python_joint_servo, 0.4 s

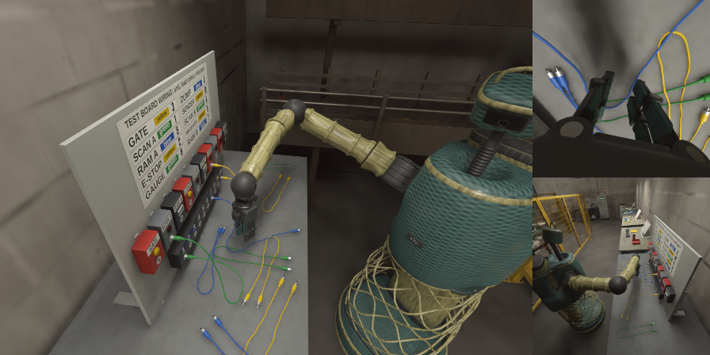R joints 123 55 53 106 -74 -78 24, 719 -336 65, -1 0 -100, -33 94 0, 34. Torso joints 486. Base. Camera 969 321 831, -37 -72 -58, -90 44 2
arm.servo_j([2.149, 0.960, 0.931, 1.844, -1.290, -1.353, 0.414])
arm.gripper.move(0.034)
torso.move(0.486)
base.move(0.000, 0.000, 0.000)

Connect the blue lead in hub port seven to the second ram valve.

arm.servo_j([2.192, 0.992, 0.928, 1.912, -1.287, -1.376, 0.363])
